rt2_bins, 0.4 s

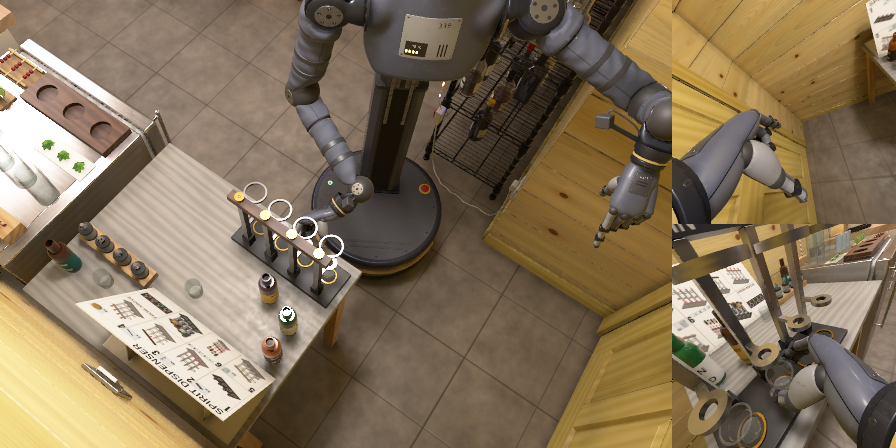R 454 -252 63, 77 -16 -61, -19 -98 1, 36, tips 15 20 124, 24 72 125, 5 71 125, -11 43 56, -22 42 51. L 521 340 502, 0 0 -100, -97 26 0, 72, tips 15 12 123, 15 -106 124, 6 -44 74, -10 -40 66, -21 -39 60. Base. Camera 1017 -204 1463, -42 2 -91, -5 100 4

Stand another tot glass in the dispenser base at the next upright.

0 128 128 127 133 150 128 197 128 128 128 128 128 128 128 128 128 128 128 128 128 128 128 128 128 128 128 128 128 65 128 128 128 128 128 128 128 128 128 128 128 128 128 128 128 128 128 128
